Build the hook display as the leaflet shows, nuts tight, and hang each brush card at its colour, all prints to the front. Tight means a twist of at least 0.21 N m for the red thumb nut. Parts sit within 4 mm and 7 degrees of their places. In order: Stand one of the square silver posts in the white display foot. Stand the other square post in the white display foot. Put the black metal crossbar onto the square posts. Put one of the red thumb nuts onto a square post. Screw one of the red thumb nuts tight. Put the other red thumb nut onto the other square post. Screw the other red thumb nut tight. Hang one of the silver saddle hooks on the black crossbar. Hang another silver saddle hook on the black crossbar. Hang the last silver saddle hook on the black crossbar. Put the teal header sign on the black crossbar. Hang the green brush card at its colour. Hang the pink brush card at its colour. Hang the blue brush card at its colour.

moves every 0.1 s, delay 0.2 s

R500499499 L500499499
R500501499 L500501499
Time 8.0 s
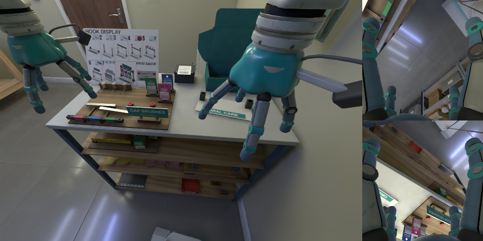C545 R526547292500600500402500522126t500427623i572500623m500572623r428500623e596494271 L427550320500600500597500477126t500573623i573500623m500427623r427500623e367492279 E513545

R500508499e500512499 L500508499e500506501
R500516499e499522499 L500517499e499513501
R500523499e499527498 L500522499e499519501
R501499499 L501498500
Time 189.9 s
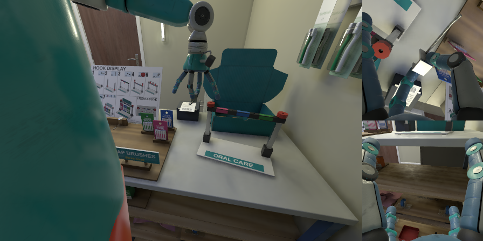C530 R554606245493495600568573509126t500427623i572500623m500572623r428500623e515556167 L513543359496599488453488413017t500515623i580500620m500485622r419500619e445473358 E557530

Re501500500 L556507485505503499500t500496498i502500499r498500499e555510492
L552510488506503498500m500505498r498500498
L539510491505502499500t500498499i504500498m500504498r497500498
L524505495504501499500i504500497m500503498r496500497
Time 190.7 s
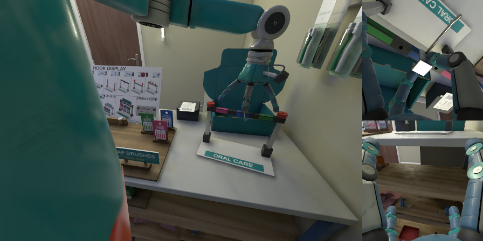C530 R553606245493495600568573509126t500427623i572500623m500572623r428500623e515556167 L551548350497600500448499415018t500516623i586500617m500484623r415500617e481483353 E557530

Li496500502m500506497
Lt500496499i498500501m500504498r502500502
Lt500497499i501500500m500503499r499500499
L498499500t500498499i504500498m500503499r497500498
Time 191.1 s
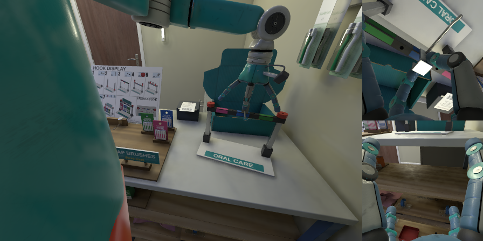C530 R553606245493495600568573509126t500427623i572500623m500572623r428500623e515556167 L551548350498600500447499415017t500515623i585500617m500485623r415500617e481483353 E557530

Li504500497m500502499r494500495
L499498500i504500497r492500494
Lt500498499i504500497
Lt500499499i504500497m500502499r493500495
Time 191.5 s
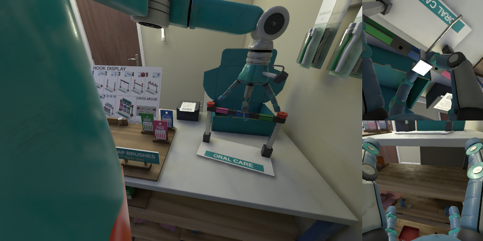C530 R553606245493495600568573509126t500427623i572500623m500572623r428500623e515556167 L551548350498600500447499415018t500516623i588500615m500484623r414500617e480483353 E557530

Li506500495r495500495
Lr495500495
Lr495500495
hold
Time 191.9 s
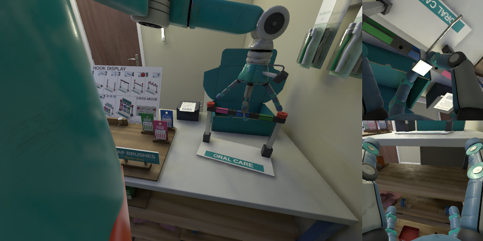C530 R553606245493495600568573509126t500427623i572500623m500572623r428500623e515556167 L551548350498600500447499415019t500516623i593500611m500484623r407500612e480483353 E557530

Lt500498500r494500495
hold
hold
hold
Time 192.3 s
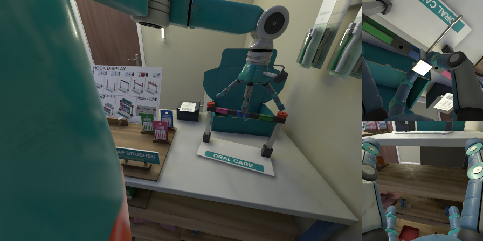C530 R553606245493495600568573509126t500427623i572500623m500572623r428500623e515556167 L551548350498600500447499415019t500516624i596500609m500484623r404500609e480483353 E557530

hold
hold
L499502501
L499506503
L500507505500501500500
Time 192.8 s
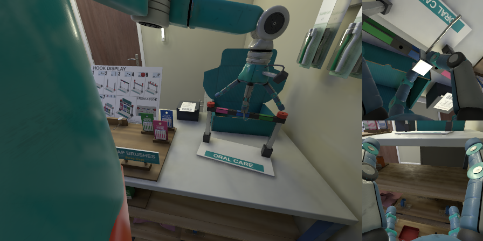C530 R553606245493495600568573509126t500427623i572500623m500572623r428500623e515556167 L551548350498600500447499415019t500516624i596500609m500484623r403500608e480483353 E557530

L501507505
L500508503
L499509500
L499507499
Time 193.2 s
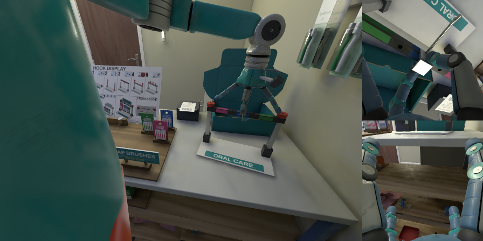C530 R553606245493495600568573509126t500427623i572500623m500572623r428500623e515556167 L551553352498600500447499415019t500516624i596500609m500484623r403500608e481485353 E557530

L500505499
L500502500
L499500500
hold
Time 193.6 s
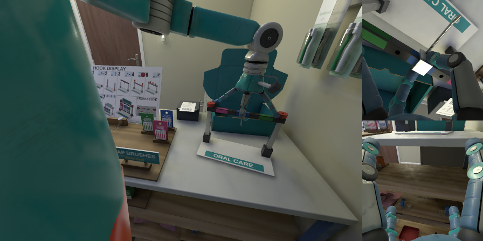C530 R553606245493495600568573509126t500427623i572500623m500572623r428500623e515556167 L551556352498600500447499415019t500516624i596500609m500484623r403500608e481486352 E557530

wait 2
Lt500499500m500501500r499500499
Lt500501500m500499500r499500500
Lt500502500m500498500
Lt500504500m500496500
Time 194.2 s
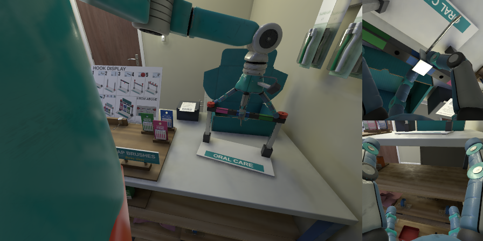C530 R553606245493495600568573509126t500427623i572500623m500572623r428500623e515556167 L551556352498600500447499415019t500516624i596500609m500484623r403500608e481486352 E557530

Lt500505500m500495500r501500501
Lt500506499m500495500
Lm500496500r500500501
hold
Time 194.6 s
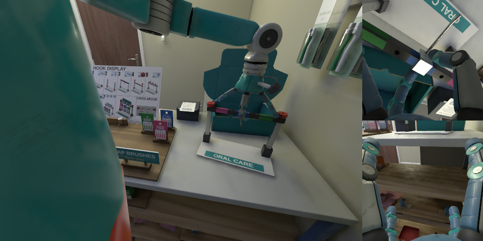C530 R553606245493495600568573509126t500427623i572500623m500572623r428500623e515556167 L551556352498600500447499415029t500522624i596500609m500479623r403500608e481486352 E557530

hold
L500497499
L500491499
L500484499
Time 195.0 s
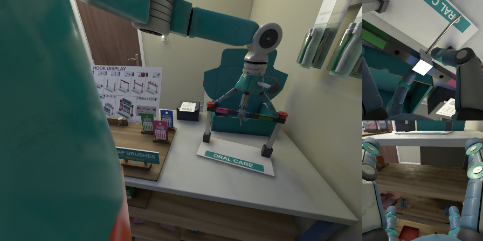C530 R553606245493495600568573509126t500427623i572500623m500572623r428500623e515556167 L551555352498600500447499415034t500524623i596500609m500477623r405500609e481486352 E557530

L499480500
L499481500
L499489499
hold
